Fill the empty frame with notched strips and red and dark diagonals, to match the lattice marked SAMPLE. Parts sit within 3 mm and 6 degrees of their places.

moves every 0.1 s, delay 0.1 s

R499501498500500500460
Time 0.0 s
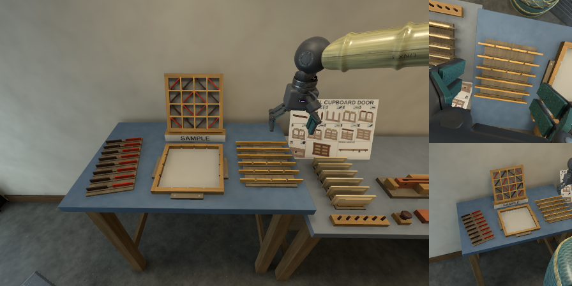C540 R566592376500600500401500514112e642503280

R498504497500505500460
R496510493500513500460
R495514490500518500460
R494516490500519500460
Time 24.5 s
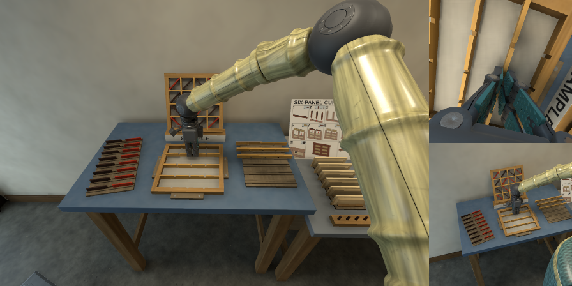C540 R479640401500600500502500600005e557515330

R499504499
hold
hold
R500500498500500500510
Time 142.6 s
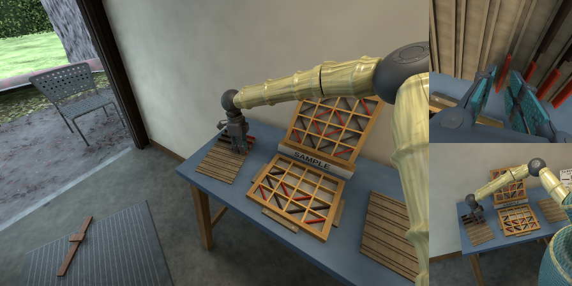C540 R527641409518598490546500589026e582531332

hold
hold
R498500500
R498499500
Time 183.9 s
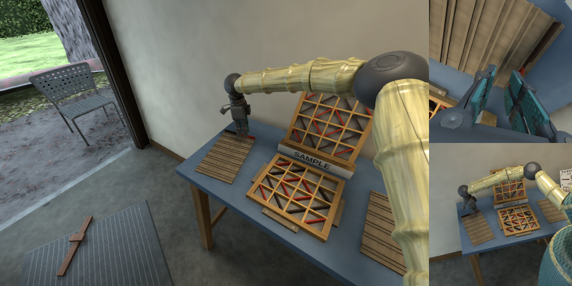C540 R529632434520598492534501594026e570538338

R474502531501509500500
R481502524501507500500
R487503517501505500500
R493503510501503500500
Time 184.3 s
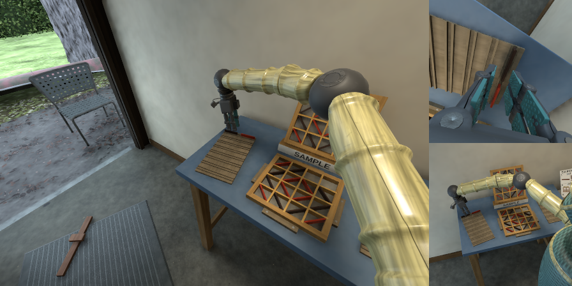C540 R520633445518598490544501590026e555547343

R496502504
hold
hold
hold
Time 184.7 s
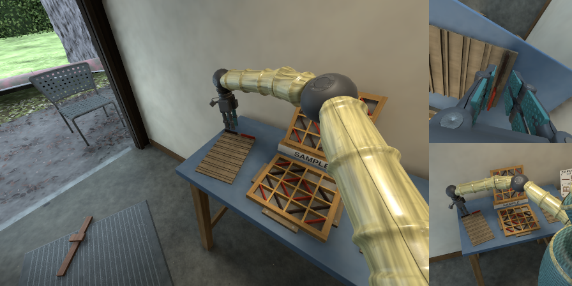C540 R520634447518598491545500589026e554548344

hold
R499500499
R500500498
hold
hold
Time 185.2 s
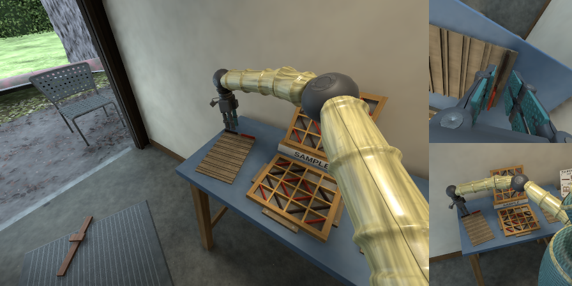C540 R520634446518598491545500589026e554548344

hold
R499510499
R500520498
R500519498
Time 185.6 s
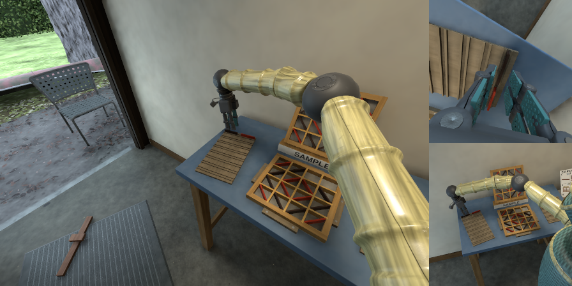C540 R520636446519598491545500589026e555550344

R498510499500501500500
R497503499
hold
hold
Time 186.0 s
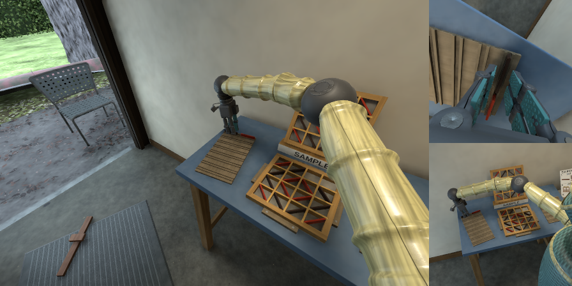C540 R521641446518598491546500589026e555552344

R498500499500500500474
hold
hold
hold
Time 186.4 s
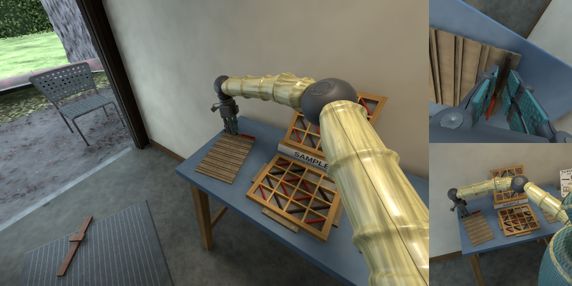C540 R521641446519598491546500589005e555551344

hold
hold
R498494499
R498485499
R505481492500502500500
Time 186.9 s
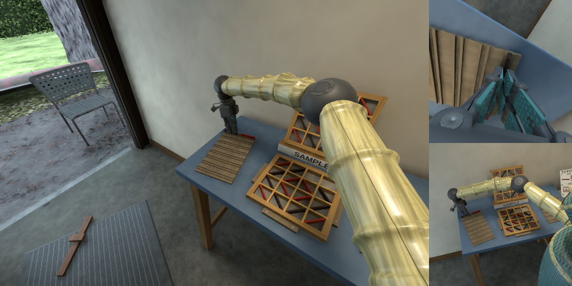C540 R521639446519598491546500589005e555550344

R516484480500507501500
R526489470500511501500
R531494464500512501500
R532498462500513501500
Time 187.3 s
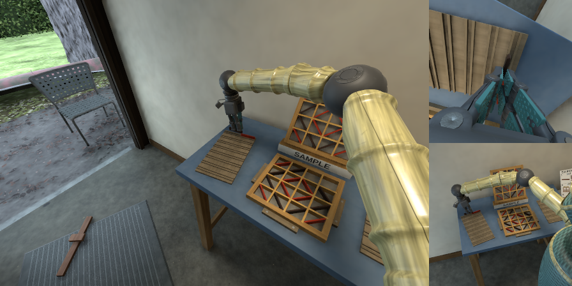C540 R529633436517598490556499583005e573539338

R532499462499514501500
R532499462499514502500
R533500462500514501500
R533500462500513501500
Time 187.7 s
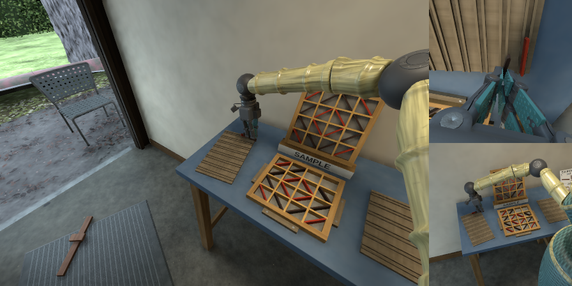C540 R545633420512599488571499570005e594531327

R532500461500513501500
R532500462500514501500
R532500462500514500500
R532499462499513500500
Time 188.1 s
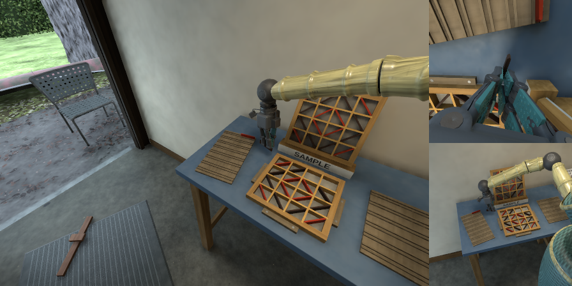C540 R558633405509599488583499556005e608527317

R532500462500514501500
R532500462500514501500
R533500462500513500500
R532500463500513500500
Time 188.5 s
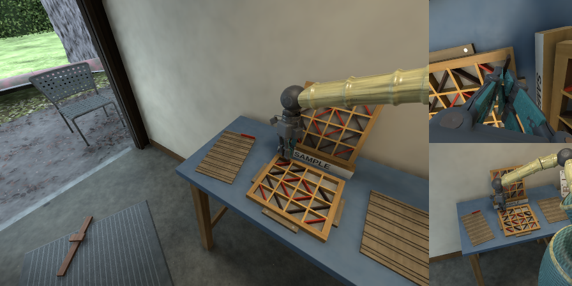C540 R575633386505599487593500536005e628523298

R530500464500513500500
R526501469500511500500
R522502474500509500500
R516504480500508500500
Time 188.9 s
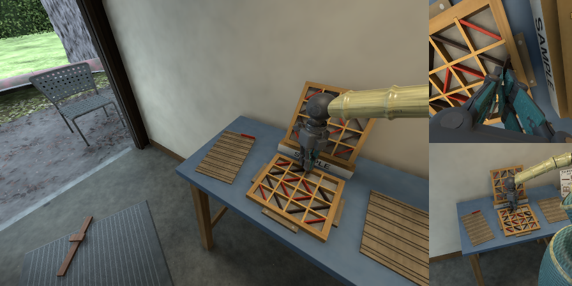C540 R589633371502599488598500519005e641524282

R509505486500505500500
R505504492499503499500
R500502497
hold
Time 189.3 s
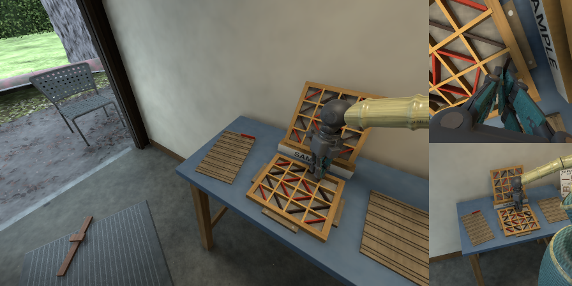C540 R594635366501599488599500512005e644525277

hold
hold
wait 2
R495499501
R494499502
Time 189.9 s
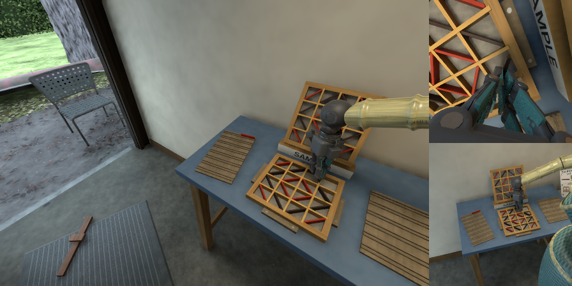C540 R594635366502599488599500512005e644524277

hold
hold
R497500500
hold
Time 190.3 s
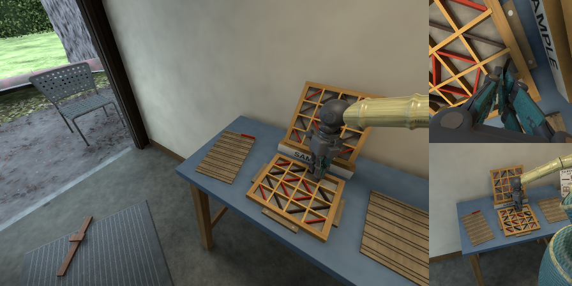C540 R593635366502599488599500512005e644524278

R496502500
R495504501
R496506500
R496506499
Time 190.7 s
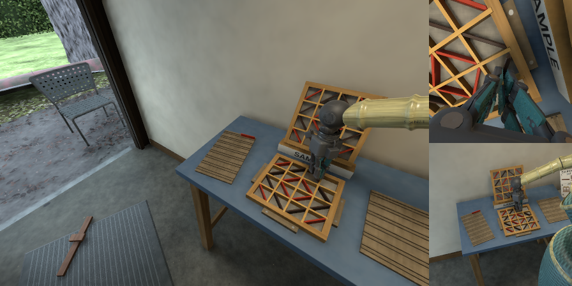C540 R593636366502599488599500512005e644525279

R497506499498500500500
R497507501495500500500
R496509502494500499500
R496510502495500499500
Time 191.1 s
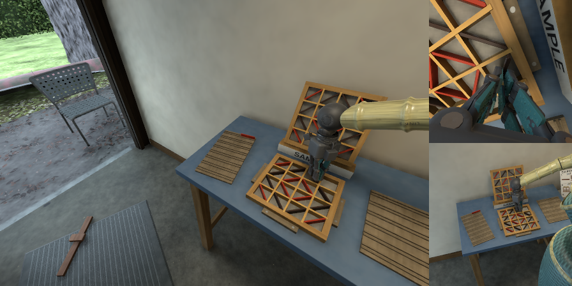C540 R593639366502599483599500512005e642526282

R496506501
hold
R497500501500500500500
R497500501
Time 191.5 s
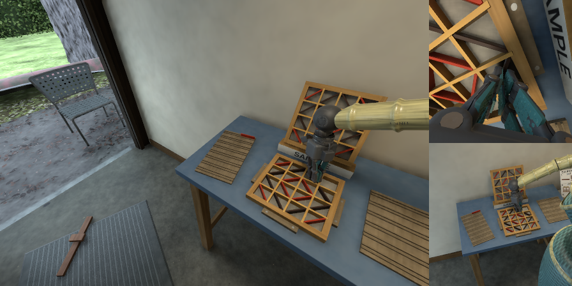C540 R593641366502598480599500512005e641526284

R497500501500500500510
R497500500500500500506
hold
hold
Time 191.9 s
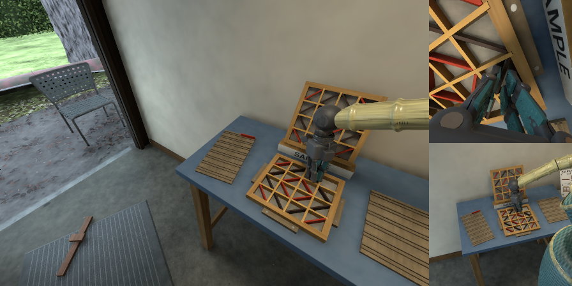C540 R593641366502598480599500512012e641526284

R496500501
R495493502
R493483503500499500500
R483480512500496500500
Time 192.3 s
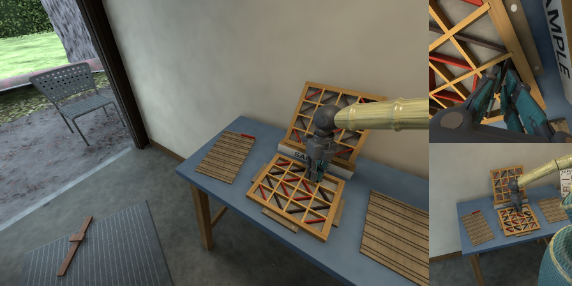C540 R592639367502598480599500512012e640525284

R470484523500493500514
R461491532500490500500
R458495536500489500500
R458498536500488500500
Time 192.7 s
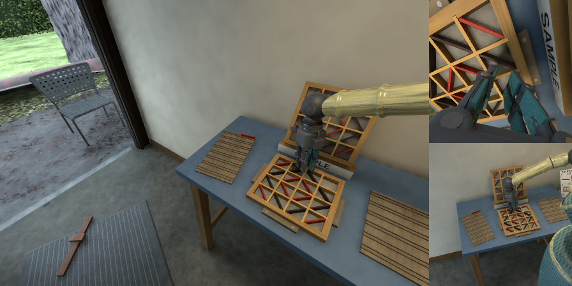C540 R583633375504598480598500521026e632522293

R459499537500487500500
R459500538500487500500
R460501539501486500500
R462500540501485500500
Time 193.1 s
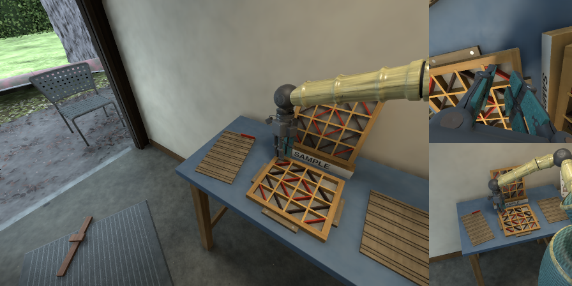C540 R566632392508598480592500539026e615523310

R463500540501484500500
R465501541501483501500
R468501542501482500500
R473501541501482500500
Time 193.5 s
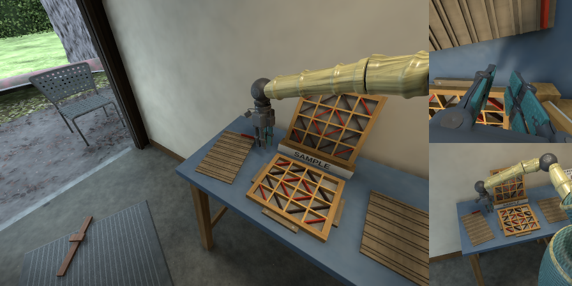C540 R551632410512598483580501560026e598529324

R477501539501482500500
R484501536501482500500
R489501533501482500500
R494502526501485500500
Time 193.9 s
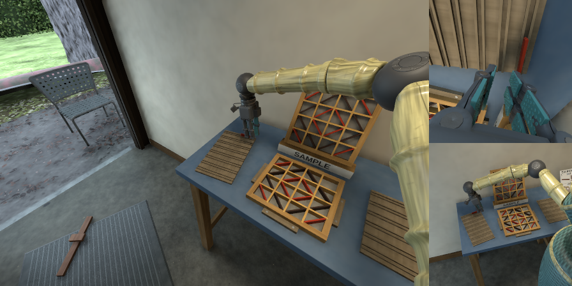C540 R541633427516598487561501580026e583536334

R498503518501489500500
R500503510501494500500
hold
hold
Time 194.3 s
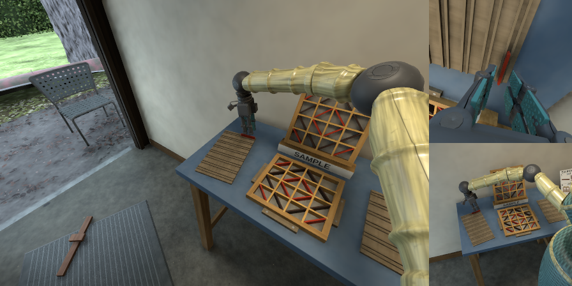C540 R540634436518598490546501589026e577541337

hold
hold
hold
R499500499
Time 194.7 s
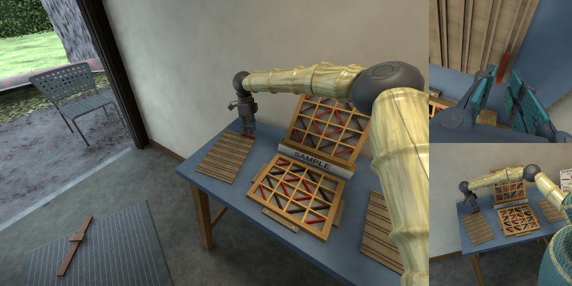C540 R540634436518598490546500589026e578540337

hold
R498499499
hold
hold
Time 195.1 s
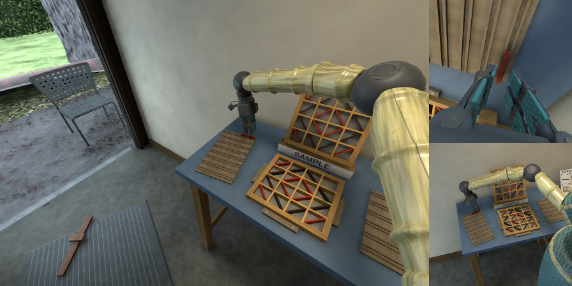C540 R541634436518598490546500589026e578540337

R498511499
R498521498
R498519499
R498510500500499500500
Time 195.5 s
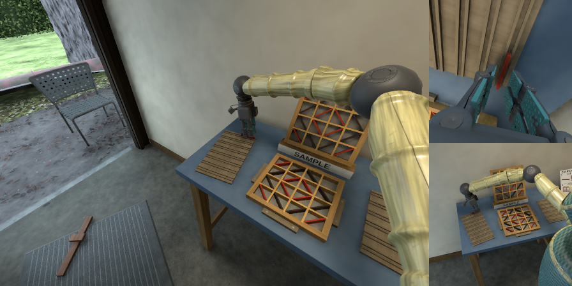C540 R541640435518598490546500589026e578543337

hold
R497501499
R498500500500500500474
hold
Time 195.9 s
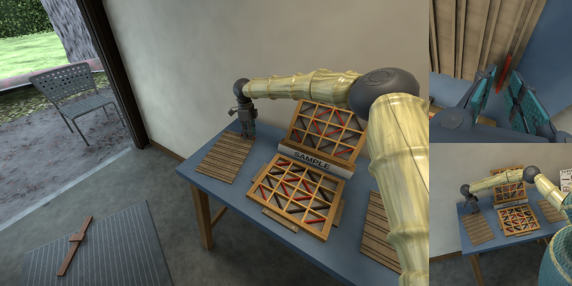C540 R541641435518598490545500589025e578544338

hold
hold
R497498499
R497489499
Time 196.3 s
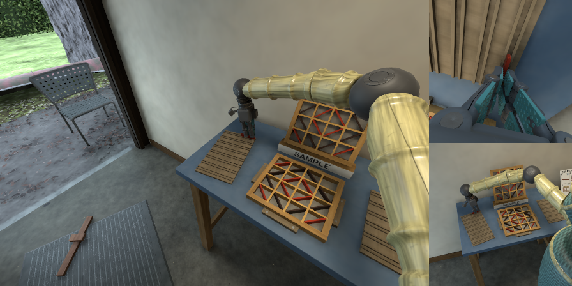C540 R541641436518598490545500589005e578544338

R498480495500502500500
R500481479500508500500
R504487461500514501500
R509493452501517502500e553496478
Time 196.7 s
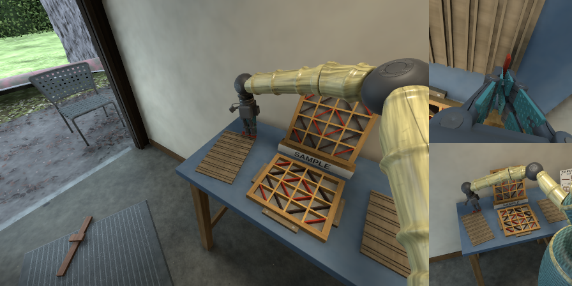C540 R543633427517598490555499583005e586536333

R514497450500518502500
R519499451500518502500
R523500451500518501500
R528500453499517501500
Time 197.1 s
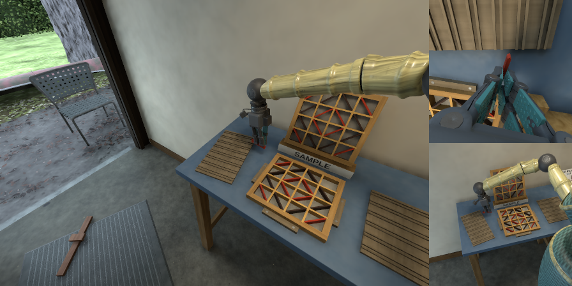C540 R552632405512599489575499566005e603526320

R531500456499516501500
R533500458500515501500
R535500459500515501500
R536500461500514501500
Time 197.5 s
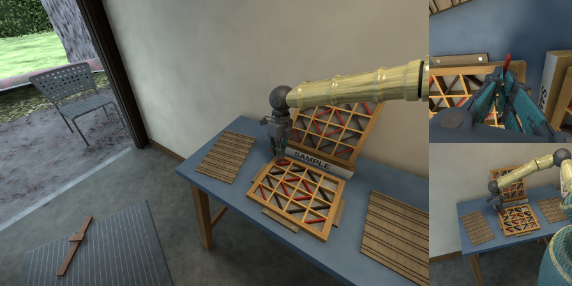C540 R567632386507599487589500546005e622522304

R537500463500513500500
R539500465500513500500
R540500466500512500500
R541501467500511500500
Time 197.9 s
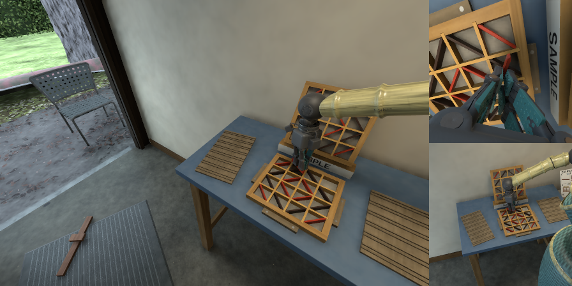C540 R583632372504599488595500531005e634522290

R539501469500511500500
R534502474500509499500
R528503479499507499500
R520504485499505499500
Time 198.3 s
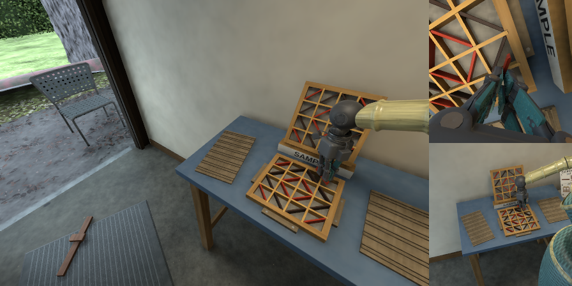C540 R601633359502599488599500515005e650526268

R512505491500504500500
R504504496
R499501499
hold
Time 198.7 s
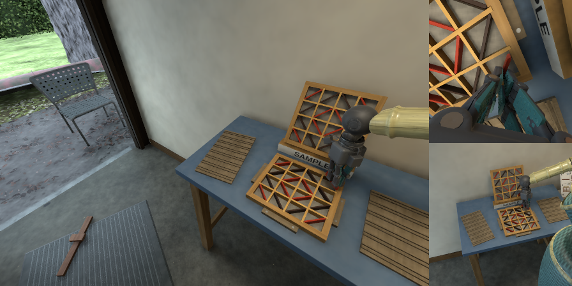C540 R605635356501599488599500512005e653528263

hold
hold
hold
R495499501
R495499501
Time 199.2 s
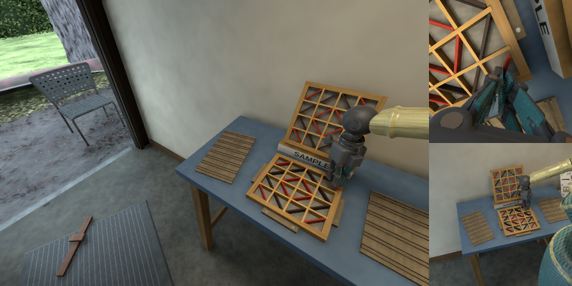C540 R605635356501599488599500512005e653528263

R496500501
hold
hold
R496502501
R496504502
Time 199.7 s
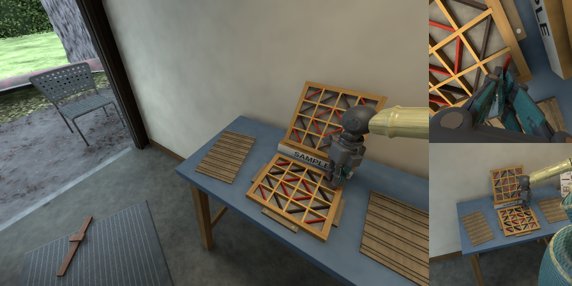C540 R605635356501599488599500512005e653528264

R496505501
R497506499499500500500
R497507499497500499500
R496507502494500499500
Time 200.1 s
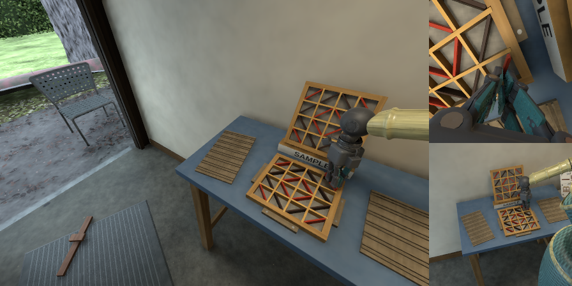C540 R605637356501599488599500512005e652528266

R496510502493500499500
R496509502495500500500
R497505501
hold
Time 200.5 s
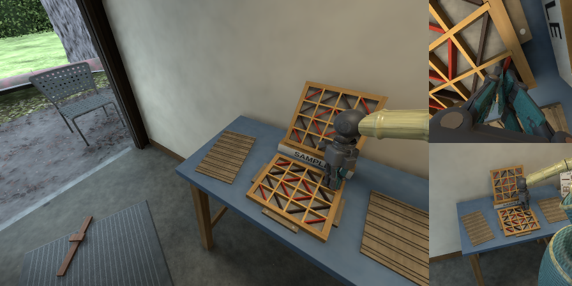C540 R604641357502598479599500512005e649528271

hold
R496500500500500499510
R496500500500500500506
hold
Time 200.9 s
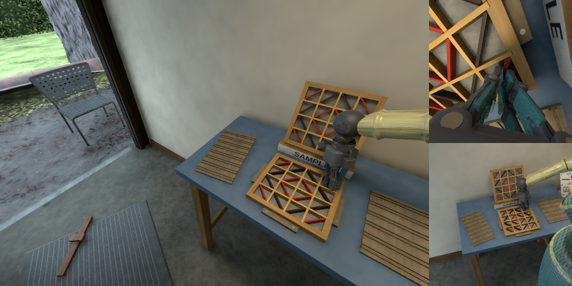C540 R604641357503598480599500512012e649528271

hold
R498499501
R497489501
R496477500
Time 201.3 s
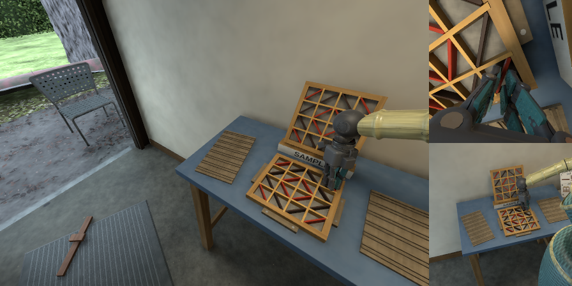C540 R605640357502598480599500512012e650528270

R496463500
R495454501500500500540
R492447502500500500540
R489446502500500500540
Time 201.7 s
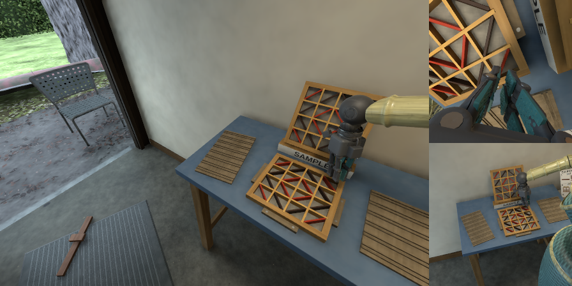C540 R604626357502598480599500512013e649523266

R484446504501500500540
R478449505503500500540e502503499
R467456508505500500540e501504504
R457467511506500501525
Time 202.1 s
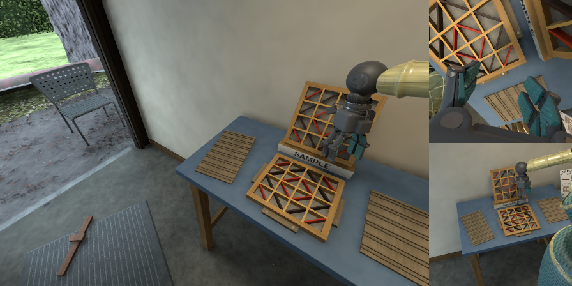C540 R598601359502599485599500512098e645512263

R450482513507500501500
R449494514508500501500
R455499512508500502500
R464500510507500502500
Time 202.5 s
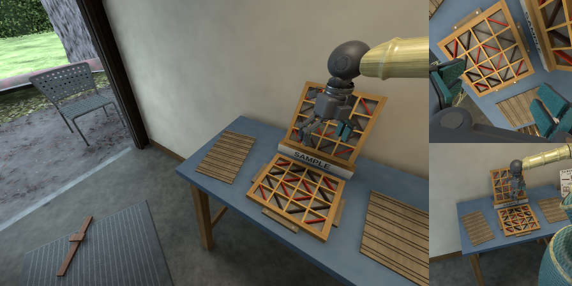C540 R578594364501600495599499512112e637505270

R478500506
hold
hold
hold
